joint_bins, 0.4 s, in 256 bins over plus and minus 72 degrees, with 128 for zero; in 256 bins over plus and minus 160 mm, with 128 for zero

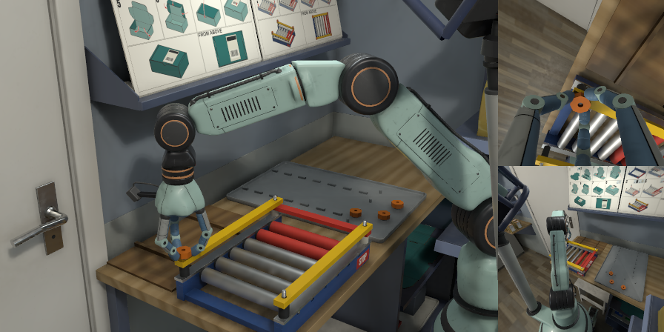R joints -29 29 70 -5 72 134, 498 275 958, 0 0 -100, -24 -97 0, 23, tips 0 -20 145, 18 4 145, -14 15 146. Torso joints 166. Base. Camera -49 1118 1527, 40 -84 -37, -90 -43 -1

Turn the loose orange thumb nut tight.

128 128 128 128 128 128 57 127 113 133 149 131 136 112 147 138 128 128 128 128
